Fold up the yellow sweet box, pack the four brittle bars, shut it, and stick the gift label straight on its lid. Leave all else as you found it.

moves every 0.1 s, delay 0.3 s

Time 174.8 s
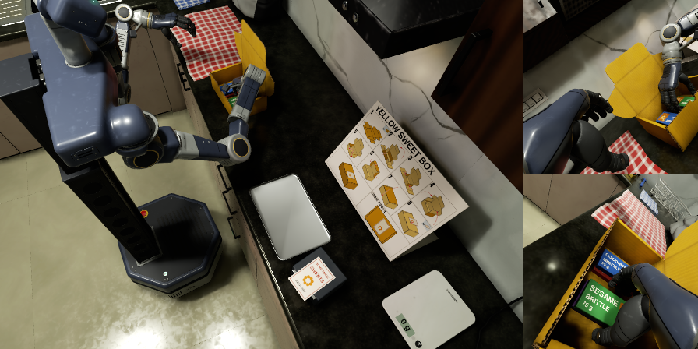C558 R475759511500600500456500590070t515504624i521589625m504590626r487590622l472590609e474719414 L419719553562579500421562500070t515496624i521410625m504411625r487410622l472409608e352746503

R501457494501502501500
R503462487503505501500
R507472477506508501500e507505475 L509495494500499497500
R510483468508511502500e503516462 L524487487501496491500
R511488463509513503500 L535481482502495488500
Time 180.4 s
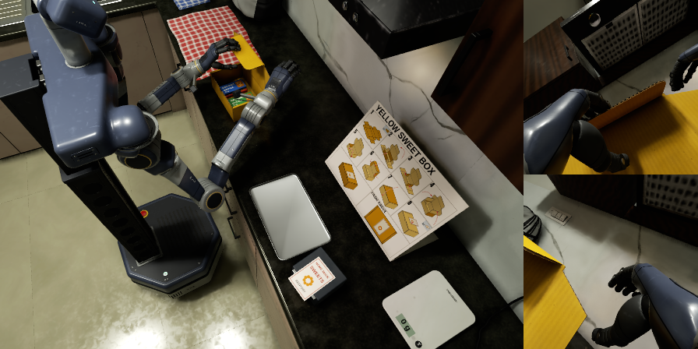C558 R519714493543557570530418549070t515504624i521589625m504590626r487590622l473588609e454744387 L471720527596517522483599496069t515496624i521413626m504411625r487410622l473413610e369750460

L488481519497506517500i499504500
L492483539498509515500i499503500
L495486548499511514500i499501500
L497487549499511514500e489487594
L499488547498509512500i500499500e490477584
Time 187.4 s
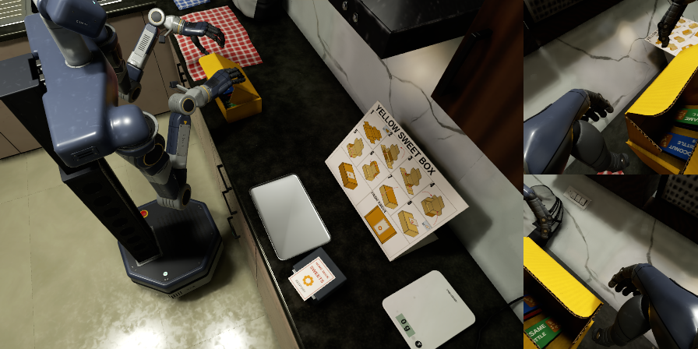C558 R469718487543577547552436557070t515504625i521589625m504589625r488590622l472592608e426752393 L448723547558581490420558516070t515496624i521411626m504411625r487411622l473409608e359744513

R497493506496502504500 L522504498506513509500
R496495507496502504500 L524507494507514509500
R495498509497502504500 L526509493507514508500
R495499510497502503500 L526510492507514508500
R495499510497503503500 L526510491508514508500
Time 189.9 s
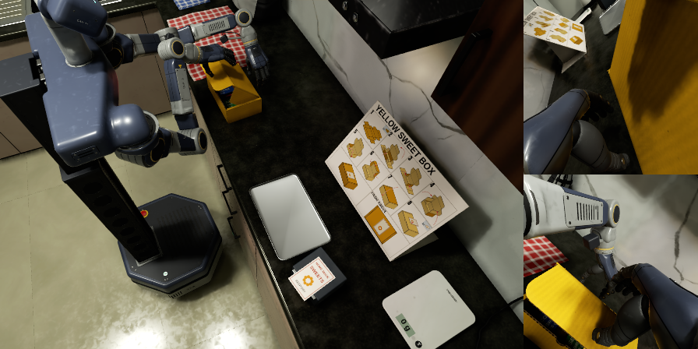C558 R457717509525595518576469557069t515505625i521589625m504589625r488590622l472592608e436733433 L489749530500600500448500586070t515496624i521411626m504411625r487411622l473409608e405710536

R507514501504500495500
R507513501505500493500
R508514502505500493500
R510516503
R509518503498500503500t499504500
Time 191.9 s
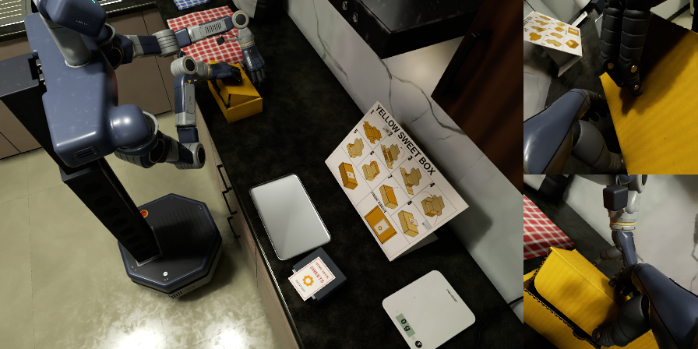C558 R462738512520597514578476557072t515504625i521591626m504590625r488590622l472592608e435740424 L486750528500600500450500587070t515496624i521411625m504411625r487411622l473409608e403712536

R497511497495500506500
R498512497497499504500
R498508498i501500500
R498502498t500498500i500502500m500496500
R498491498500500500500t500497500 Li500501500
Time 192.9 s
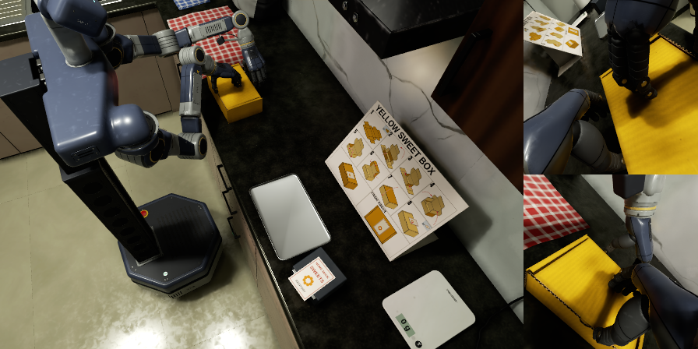C558 R460740511502600501581498559068t515505625i521589626m504588625r488590622l472592608e437735430 L486750528500600500450500587070t515496624i521411626m504411625r487411622l473409608e403712536

R501498498t500503500i500497500m500496500r500497500l500496501 L500496499
R505491489501500499500t500511500i500489500m500488500r500489500l500488501 L502481501
R509484477502500498500i500489500m500488500r500489500l500488500 L502466504500498500500
R514482464504499495500t500510500i500489500m500488500r500488500l500490499 L493465511501494502500
R519484455506499492500t500510500i500495500m500495500r500495500l500497500 L482473517502491503500e486489514
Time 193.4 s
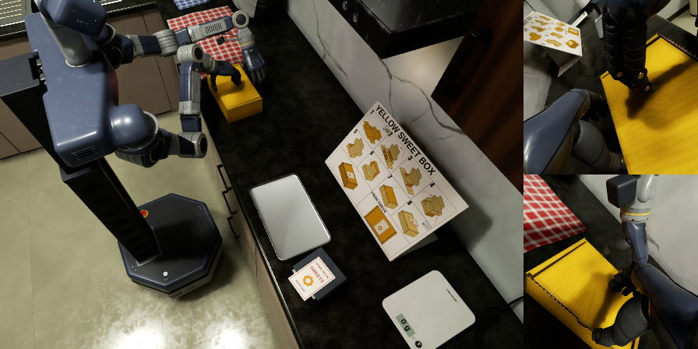C558 R460738510503600502580496559069t515505625i521589626m504588625r488589622l472590609e437735431 L486749529500600500450500587070t515496624i521411626m504411625r487411622l473409608e403712536

R520486451506499491500t500502500i500494500m500496500r500494500l500496500 L474478523502488503500
R520487451506499491500t500503500m500498500 L469481526502486504500
R519488451506499491500t500503499l500498500 L468482526502486504500
R519491450505500491500t500512498i500494499m500496499 L468482525502486505500
R519494449505501492500t500502500i500500499m500499500 L469482525502486505500
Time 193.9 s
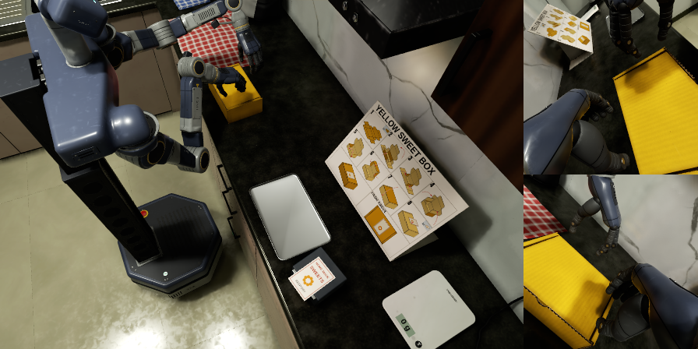C558 R469730492514598511579483559039t515520625i521574626m504573626r488574622l472576609e438742419 L480734536497600502440496580070t515496624i521411626m504411625r487411622l473409608e398706542

R518496449505502492500i500501500 L471483524502487504500
R517498449504503493500 L482489514501492502500e487494506
R516500448504504493500m500501500 L494496504500497501500
R516502448504504493500
R517502448504504493500
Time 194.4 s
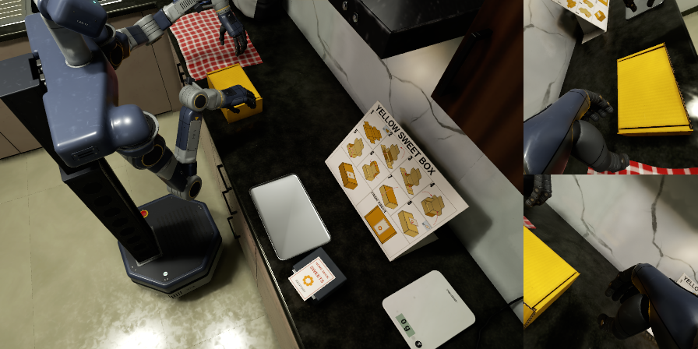C558 R480725465529593521575464556031t515524624i521570625m504570625r488572622l472574609e431751398 L462725551488599503421489561070t515496624i521411626m504411625r487411622l473409608e385705547

R516501448504504493500
R516501449504504494500
R516502449504504494500
R516502449504504493500
R515502449504504493500
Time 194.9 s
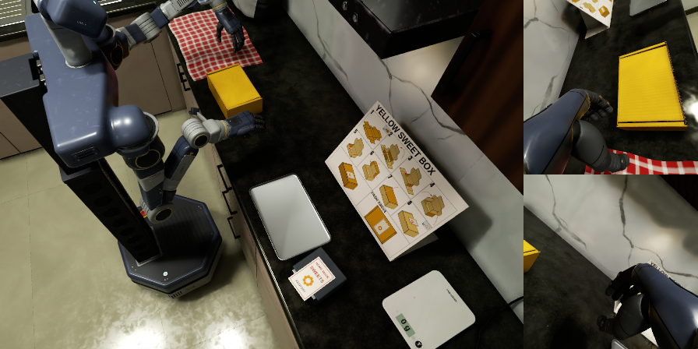C558 R491725438542587526573450547033t515523624i521571625m504571625r488572622l472574609e409752380 L461724552487599503420488559070t515496624i521411626m504411625r487411622l473409608e383703548

R514502448504503493500
R511503448504502494500
R509503448504502494500
R506504448504500493500
R504505447504499493500
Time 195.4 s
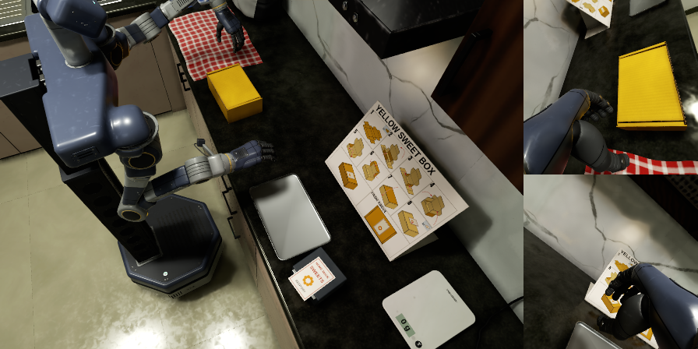C558 R500726410554579529569438538033t515523624i521571625m504571625r488572622l472574609e394749381 L461724552487599503420488559070t515496624i521411626m504411625r487411622l473409608e384703548

R501506447504498493500
R498507447504498493500
R496507446504497494500
R496508446504497494500
R496508447504496494500
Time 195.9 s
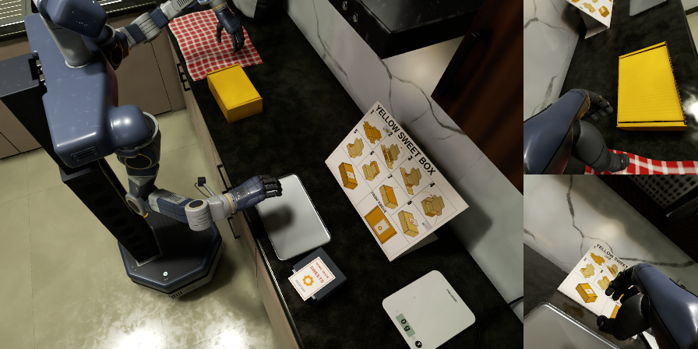C558 R504728381564569535561428533033t515523624i521571625m504571625r488572622l472574609e402751388 L461724552487599503420488559070t515496624i521411626m504411625r487411622l473409608e384703548

R496508447504496494500e567490479
R496508446504496494500e547488465
R496508446503496495500e529487456
R499508447502497495500e517487453 L498499499
R504510449502498496500e507487453
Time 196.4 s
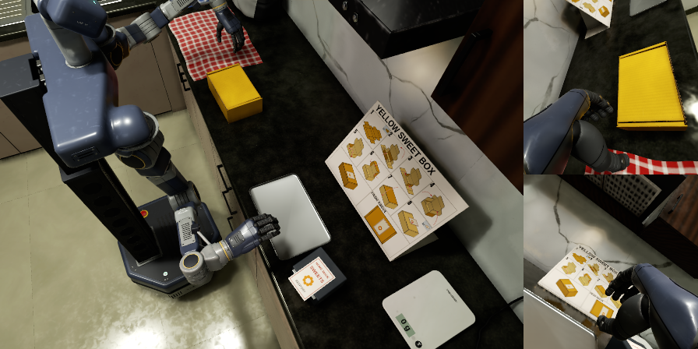C558 R503732352570556544548417529033t515523624i521571625m504571625r488572622l472574609e437751387 L461724552487599503420488559070t515496624i521411626m504411625r487411622l473409608e384703548

R511514453502499498500e501485453
R518516456501500499500e498482454
R522517459e499479456
R522516463e503474457
R516511475
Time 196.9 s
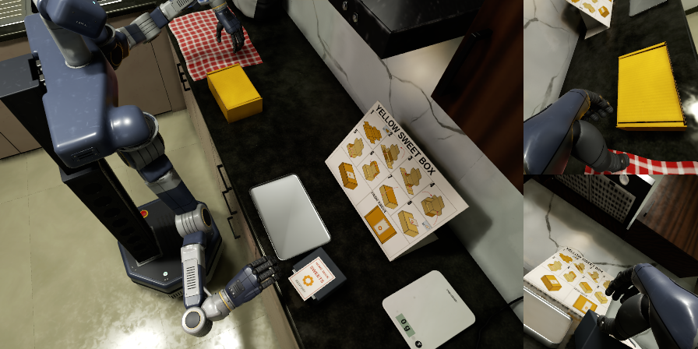C558 R505737324572547551538412527033t515523624i521571625m504571625r488572622l472574609e446743361 L461724552487599503420488559070t515496624i521411626m504411625r487411622l473409608e383703548

R507505490
hold
hold
hold
hold
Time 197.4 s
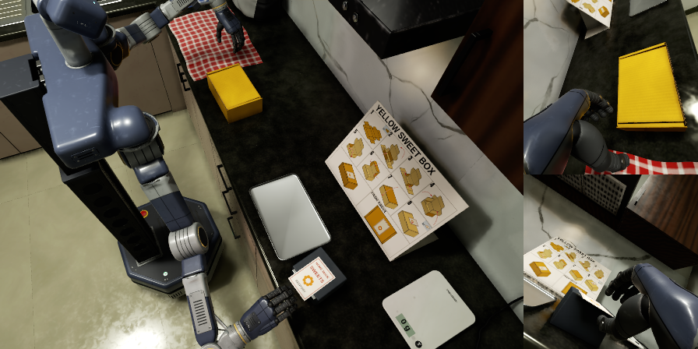C558 R515744309572547551538412527033t515523624i521571625m504571625r488572622l472574609e447732342 L461724552487599503420488559070t515496624i521411626m504411625r487411622l473409608e383703548

hold
R499499500 L498499500
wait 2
R500500502t500501500i500499500m500499500r500498500l500499500
R507504506t500505500i500495500m500495500r500494500l500495500
R514508510
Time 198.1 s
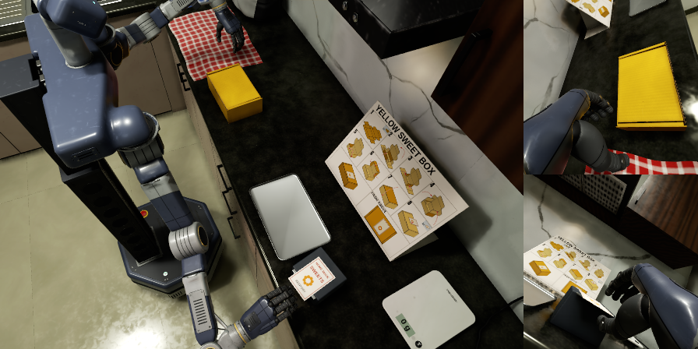C558 R515744309572547551539412527033t515523624i521571625m504571625r488572622l472574609e447732343 L461724552487599503420488559070t515496624i521411626m504411625r487411622l473409608e383703548

R520506514t500505500i500495500m500495500r500494500l500495500
R522502516t500505500i500495500m500495500r500494500l500495500
R514500511i500495500m500495500r500494500l500495500
Rt499504500i500495500m500495500r500494499l500495500
Rt499504500i500495500m500495500r500494499l500495500
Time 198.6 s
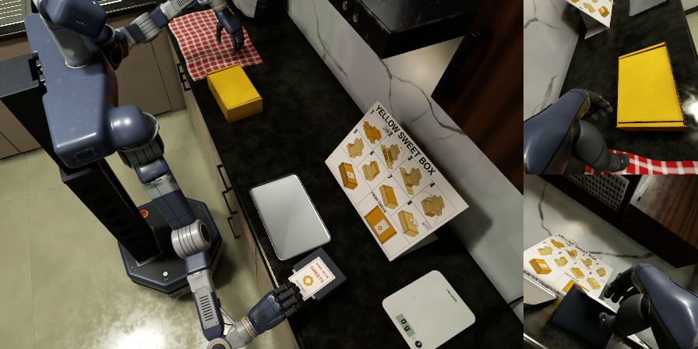C558 R521747313572547551539412527023t516528624i521566625m504566625r488565622l472569609e449733345 L461724552487599503420488559070t515496624i521411626m504411625r487411622l473409608e383703548

Rt500505500i500495500m500495500r500494500l500495500
R499499500t500505500i500494500m500495500l500494500
Rt500505500i500494500m500494500r500496500l500494500
Rt500505500i500494500m500494500r500497500l501494500
Rt500502500i500498500m500498500r500497500
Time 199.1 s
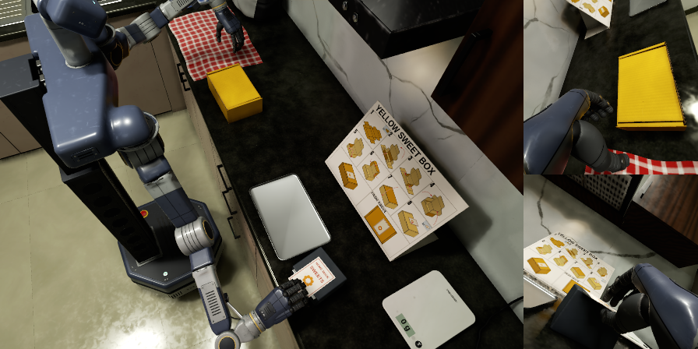C558 R524747316572547551539412527008t515535625i521558626m504558626r487555622l472560609e450734347 L461724552487599503420488559070t515496624i521411626m504411625r487411622l473409608e383703548

Rt501507497i500496498m500499498r500496500l500495500
Rt502514494i499493496m500497497
R500496500t502519492i499493496m500496497r501497499
R500492501i499492496m500497499r501496498
R500489501t501516494i500491496m500497499
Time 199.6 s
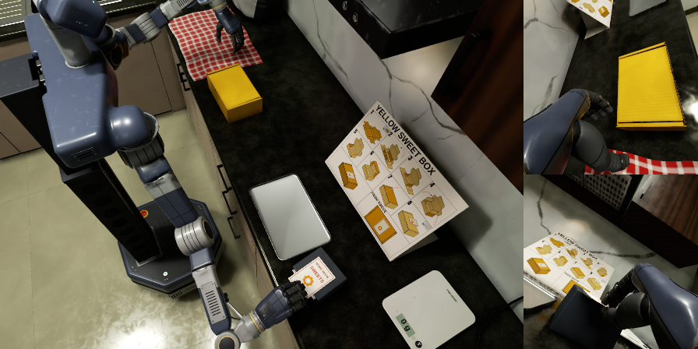C558 R524747316572547551538412527000t515537625i521552626m504553626r487551622l472552609e450734347 L461724552487599503420488559070t515496624i521411626m504411625r487411622l473409608e383703548

R500487501
R501484501t501514495m500497499
R502482502
R501478501
R499475500t501513495m501495497
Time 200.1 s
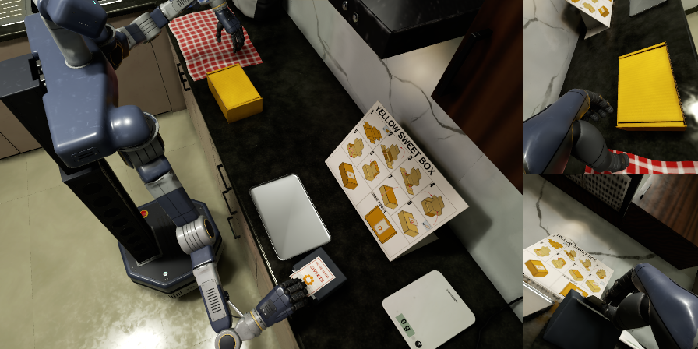C558 R525743316572547551539412527000t515542623i521552625m504552625r488548621l472550609e451734349 L461724552487599503420488559070t515496624i521411626m504411625r487411622l473409608e383703548

R496468498
R494465497
R495476498
hold
hold
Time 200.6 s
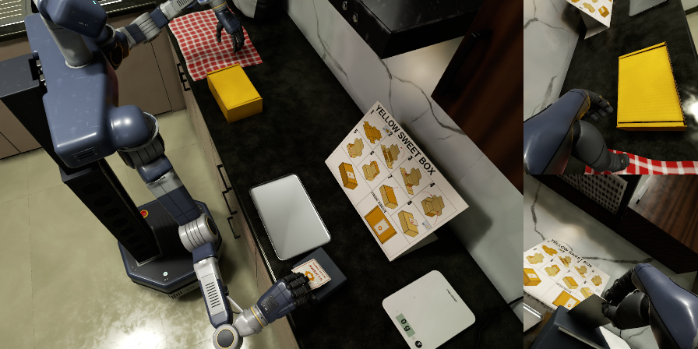C558 R525730316572547550539412527000t515542623i521552625m504553625r488546621l472550609e453734350 L461724552487599503420488559070t515496624i521411626m504411625r487411622l473409608e383703548

hold
R497490516
R495481533499501501500
R495486545499502502500
R497494551499502502500
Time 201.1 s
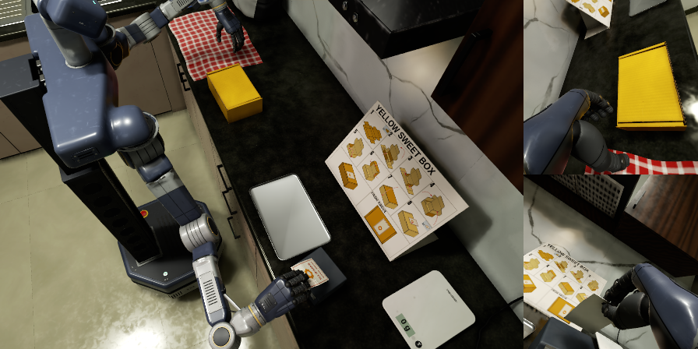C558 R524724316572547551539412527000t515542623i521552625m504553625r488546621l472550609e453733349 L461724552487599503420488559070t515496624i521411626m504411625r487411622l473409608e383703548

R499499554499502502500
R499500553499503502500
R499500552499503502500
R499499552499502502500
R499499553499502502500
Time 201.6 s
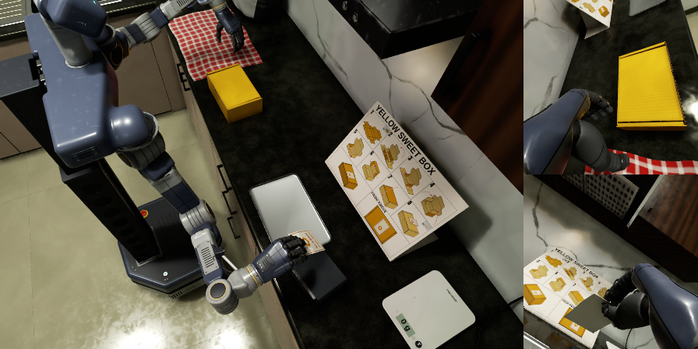C558 R523719340572551547543414528000t515542623i521552625m504553625r488546621l472550609e447745368 L461724552487599503420488559070t515496624i521411626m504411625r487411622l473409608e383703548

R499500553499502502500
R499500552499502502500
R499500552499502502500
R499499552499502502500
R498499552499502502500
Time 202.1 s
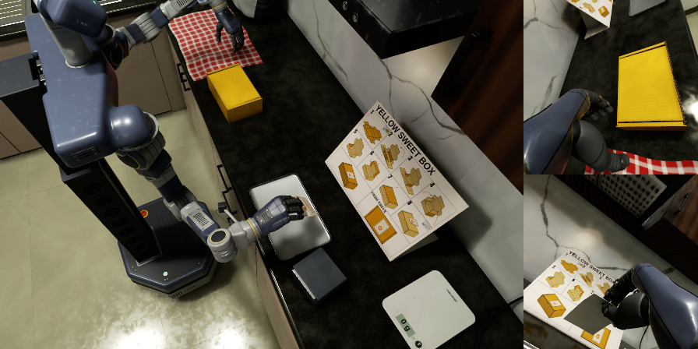C558 R522719369572556542548417528000t515542623i521552625m504553625r488546621l472550609e430752384 L461724552487599503420488559070t515496624i521411626m504411625r487411622l473409608e383703548

R496499552499502502500
R494500551499501501500
R492499550499499501500
R490499550
R488499549500498500500
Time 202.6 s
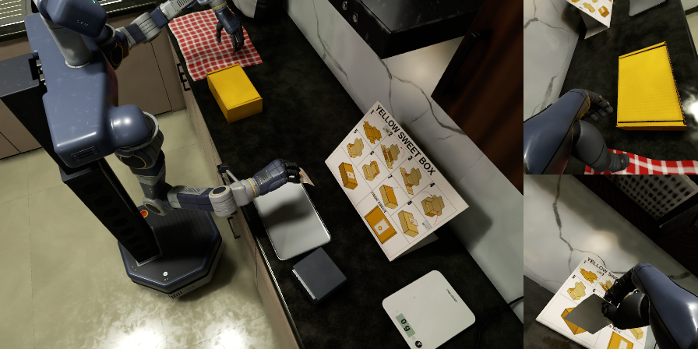C558 R521719398571560537553420528000t515542623i521552625m504553625r488546621l472550609e412752388 L461724552487599503420488559070t515496624i521411626m504411625r487411622l473409608e383703548

R486500549500497500500t501512496i499490496m500495498
R485499549500497500500
R484499548500496500500
R484499548500496500500
R484500548500496500500
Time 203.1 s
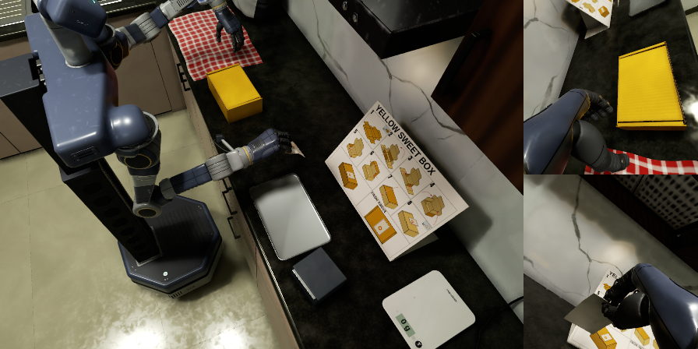C558 R515719426569561539554421530000t515542623i521552625m504553625r488546621l472550609e404751384 L461724552487599503420488559070t515496624i521411626m504411625r487411622l473409608e383703548

R483500548500496500500
R482499547500497499500
R480500546
R478501545501499499500
R475501544502500498500
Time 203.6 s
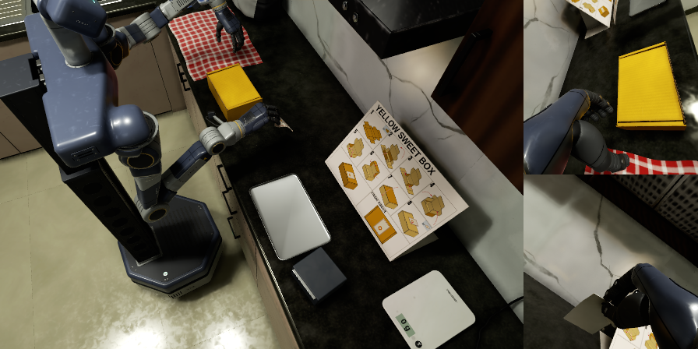C558 R506719453566562543551421534000t515542624i522552625m504553625r488546621l472550609e409752381 L461724552487599503420488559070t515496624i521411626m504411625r487411622l473409608e383703548

R473502543502501497500
R471502542502502497500e533498514
R470503541502503497500e536496521
R470503540503505496500
R467503541503504496500
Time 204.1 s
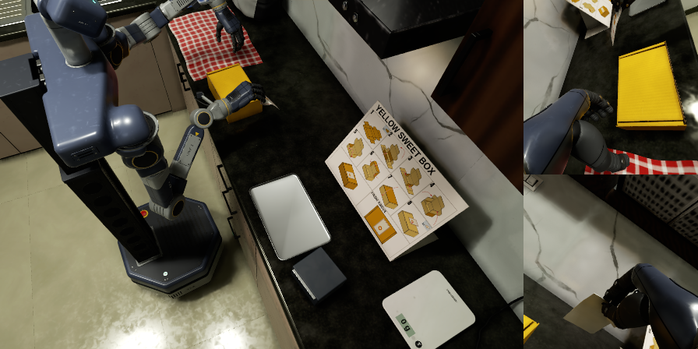C558 R493720479567559545548419534000t515542624i522552625m504553625r488546621l472550609e421752384 L461724552487599503420488559070t515496624i521411626m504411625r487411622l473409608e383703548

R466502541502504496500
R467503540502504497500
R467503540502504497500
R469503537502504497500
R481501522501503498500
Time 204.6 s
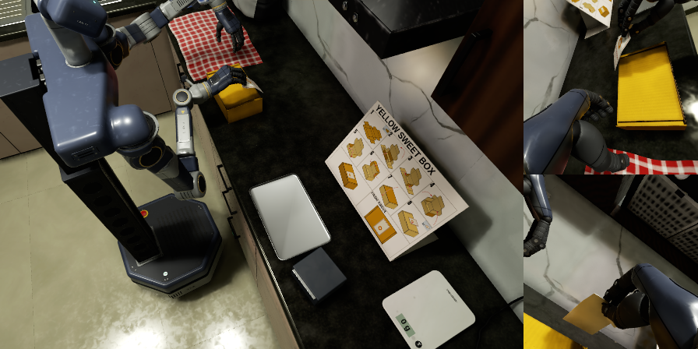C558 R475721502575552542545414526000t515542624i522552625m504553625r488546621l472550609e438748401 L461724552487599503420488559070t515496624i521411626m504411625r487411622l473409608e383703548

R494500506
hold
hold
R500499498
hold
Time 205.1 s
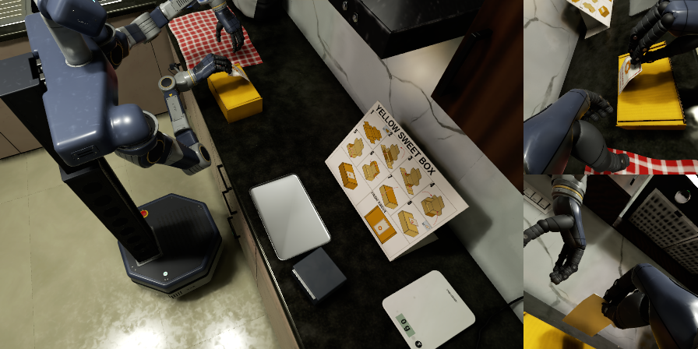C558 R463722517579547539542412521000t515542624i522552625m504553625r488546621l472550609e440741420 L460724553487599503420488559070t515496624i521411626m504411625r487411622l473409608e383703548

R498504499501501500500
R496511499501504499500
R496514499500505499500
R498511499
R499508498
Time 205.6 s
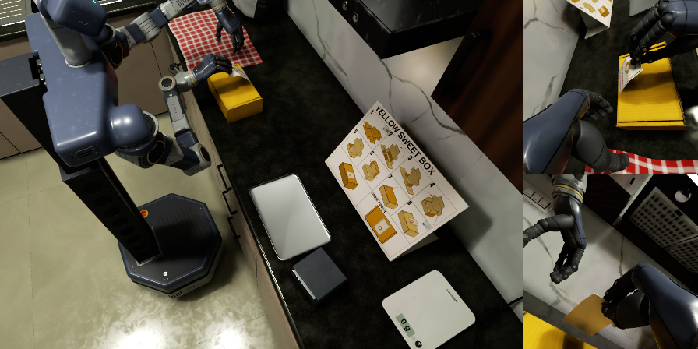C558 R463723517579547539543412521000t515542624i522552625m504553625r488546621l472550609e440741420 L461724552487599503420488559070t515496624i521411626m504411625r487411622l473409608e383703548

R498506497
R496506496 L501503491500503500500
R493509496 L504509480500507500500
R492511496 L507514472500510500500
R493512495 L508516470501511500500
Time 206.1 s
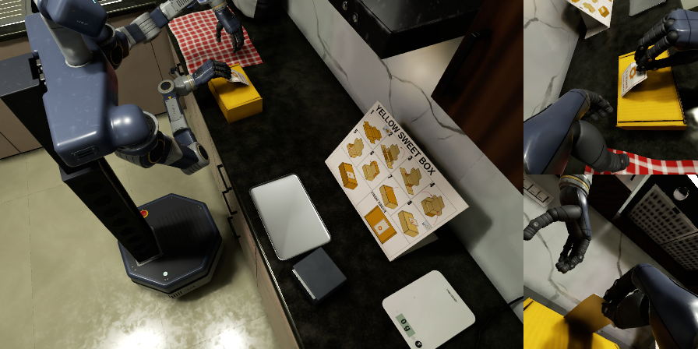C558 R462729517581547535543412519000t515542624i522552625m504553625r488546621l472550609e438741421 L461724552487599503420488559070t515496624i521411626m504411625r487411622l473409608e383704548

R494512496 L507516471501511500500
R496512497 L506515474500509500500
R497509498 L504513478499505500500
R498504498 L502513483500502500500e500507496
Rt500512495i498489495m500494497 L501512485e498506497
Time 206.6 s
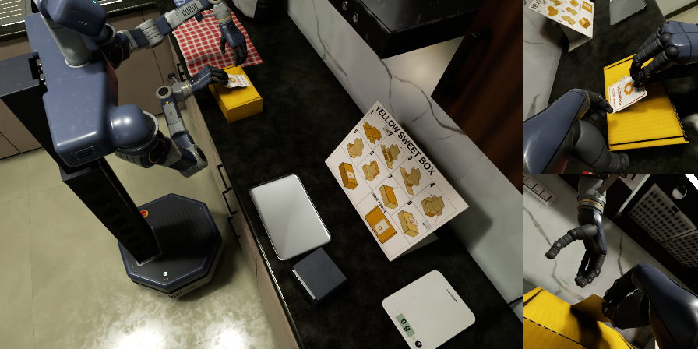C558 R459735515581547535543411519000t515542624i522552625m504553625r488546621l472550609e436743419 L464731539488599506431487572070t515496624i521411626m504411625r487411622l473409608e387709545

L501512486
L500512489
L500511494
L500510498
L499509499
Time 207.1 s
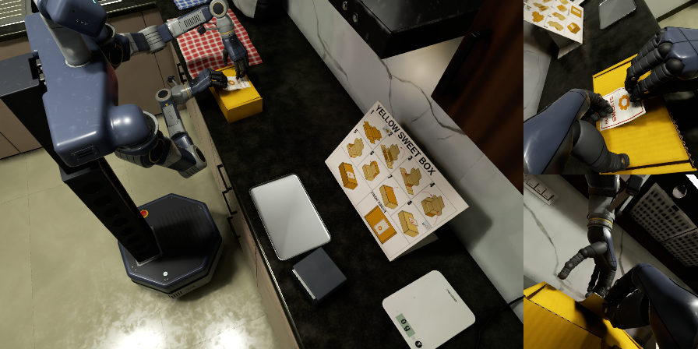C558 R458738515581547535543412519000t515542624i520552625m504552625r488546621l472550609e436743419 L466739530488599506435487575070t515496624i521411626m504411625r487411622l473409608e388713542

L499509500
L499509500i501499500
Lm499499501
Ri500491496 L498508500i501498500
hold
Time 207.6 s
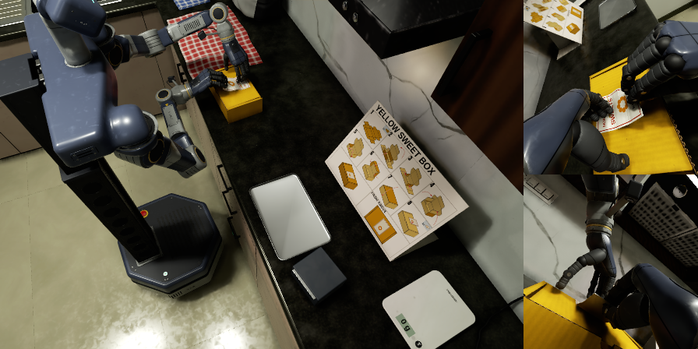C558 R458738514581547535543412519000t515541624i520551625m504552625r488546621l472550609e436743419 L467742529490599505435490575069t515496624i520412625m505411625r487411622l473409608e387716541

Rt500506498i500495498m500497499 Lm499498501
R501499500t500499500i500499500m500499500 Lm498498501
Rt500498500i500501500m500502500r500502500l500502500
R501499500t500498500i500503500m500503500r500503500l500503500 Lm498498502
R502500500t500497500i500505500m500505500r500505500l500504500 Li502497501m498497502
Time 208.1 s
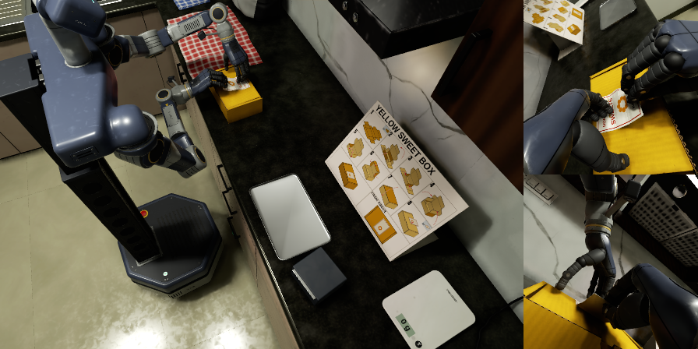C558 R458738514581547535543412519000t515541624i520552625m504552625r488546621l472550609e436743419 L467742529490599504435490575069t515496624i520412625m505412625r487411622l473409608e387716541

R502500500t500493500i500509500m500509500r500513501l500512500
Rt501490500i500509500m500509500r500511500l500512500
Rt501491500i501507501r500509500l500507500
Rt501493500r500506501l500506500 Li501498499
R499500499 Li501499499m499496502
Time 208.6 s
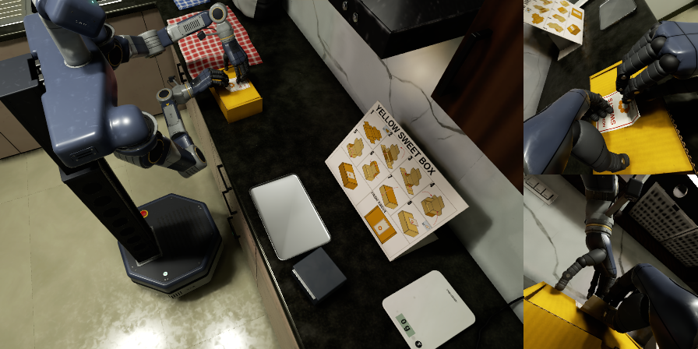C558 R459738515581547535543411519008t514534624i520557625m504558625r488553621l472556609e436743419 L467742529491599505435490575069t515496624i521411626m504411625r487411622l473409608e387716541

R498500498
R497500498t501500500 Li499501500
R496499498 Li499502500m499495503
R495499498t501503500
R494499497t500505500 Lm499494503
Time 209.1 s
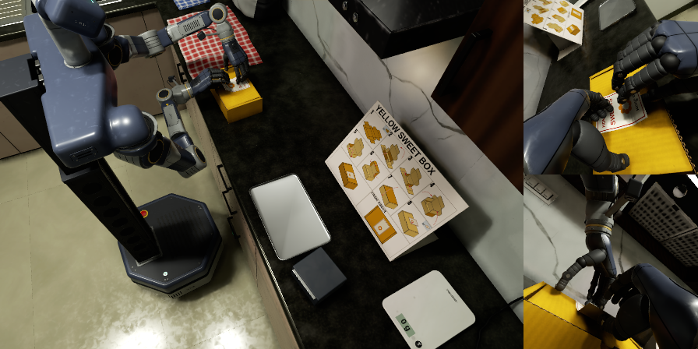C558 R459738515581547535543412519025t515524624i521564626m503564625r488564622l472567609e436743419 L467742529491599505435490575070t515496624i523409625m504412625r487411622l473409608e387716541

R493498497t500506499
R493497497t500506499 Lm499493502
R492497496t500506499
R492497496t499506499 Lm499492502
Rt499506498
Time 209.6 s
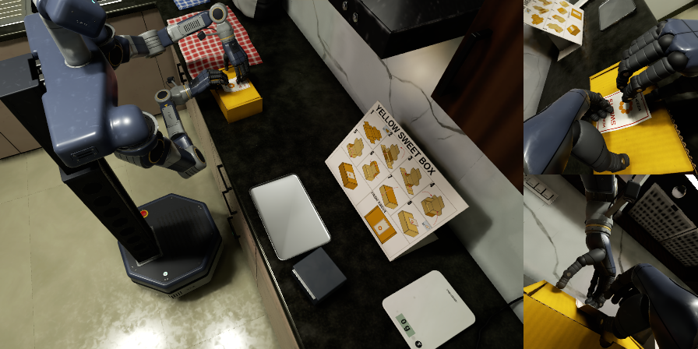C558 R457738514581547535543412519025t516524625i521564626m503564625r488564622l472567609e435743418 L467742529491599505435490576069t515496624i522411625m504412625r487411622l473409608e387716541

R494497498t498506498
Lm498492503
hold
R494497498
R491497496t498505498 Lm498491502
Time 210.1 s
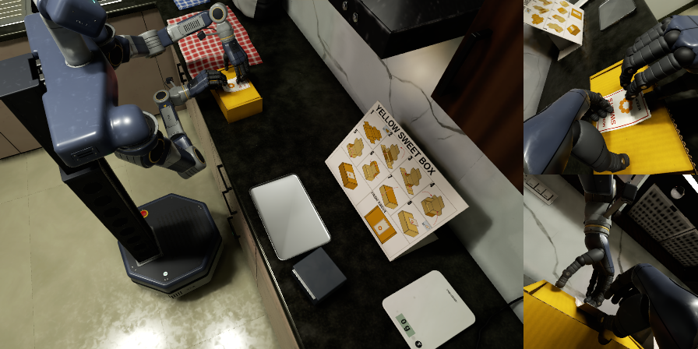C558 R456738513581547535543412519022t516527625i521564626m503564625r488564622l472567609e435743418 L467742529491599505435490576069t515496624i522411625m504412625r487411622l473409608e386716541

R487497494
R481496492t499502499
R482496486t501498501 Lm499491502
R483492478
R487492479t501498501
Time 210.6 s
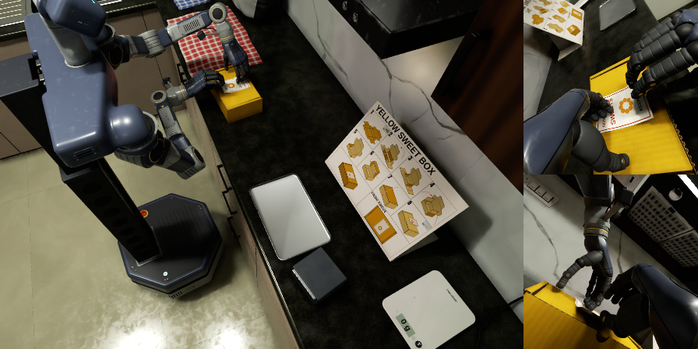C558 R453738512581546535542411519017t514532623i521564626m503564625r488564622l472567609e434744418 L466742529491599505435490575070t515496624i522411625m504411625r487411622l473409608e386716541

R494496489
Lm500491502
L500509500501500503500
hold
Lm500491501
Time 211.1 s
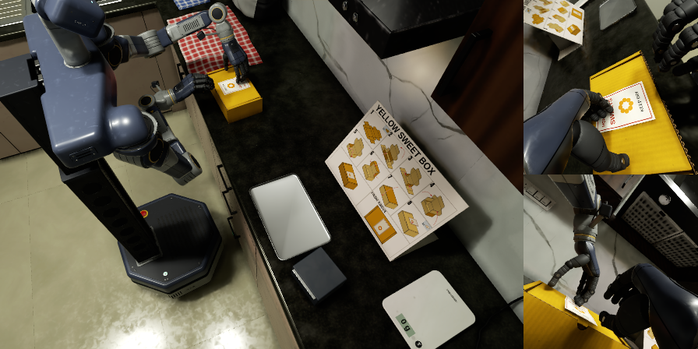C558 R445735504581547535543412519020t515529624i521564626m503564625r488564622l472567609e432746414 L466742529491599505435490575070t515496624i522411625m503411625r487411622l473409608e386716541

hold
Lm499490501
R501500498 Lm499490502
hold
R501500499
hold
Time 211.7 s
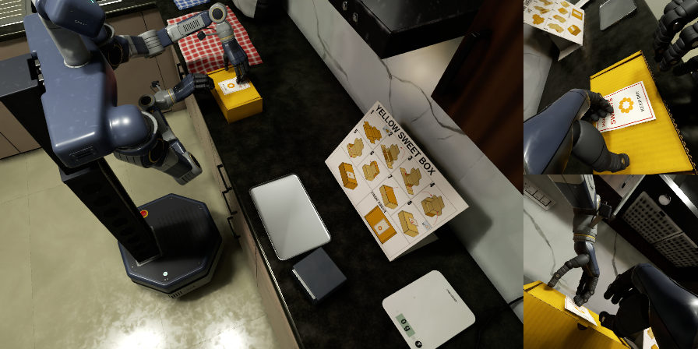C558 R445735504581547535543412519020t515529624i521564626m503564625r488564622l472567609e432746414 L467742529491600505435491575069t515496624i522411625m504411625r487411622l473409608e387716541

hold
R510495480498495503500t500496500i500504499m501504500r499505500l501504500 L493499497m499489502
R519489460497491506500t500488500i500513499m501512500r499513500l501512500 L486492494
R522486450497490506500t500481500i500519500m500515500r500519500l500516500 L482499489
R520484449497490505500m500515500l500512500 L482508489m501504500
R520484451497490505500 L487508494m501507499
R521486453497490505500l500504500 L492506498m502510499
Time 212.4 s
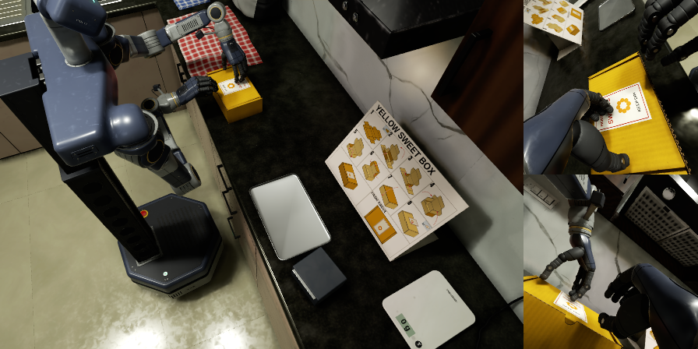C558 R450733496576552539545414525030t515525624i521569625m504569625r487570622l473573610e431750400 L464741529489599505435489575074t515496624i522411625m503402627r487411622l473409608e385717541

R522488455497491505500 L491500497m502510500
R521488458498492505500 L486493495m502509500e493498503
R513490472499494503500 L483497492m501503500e488502501
R503495488 L483507491m500499500
L488509494m499497500
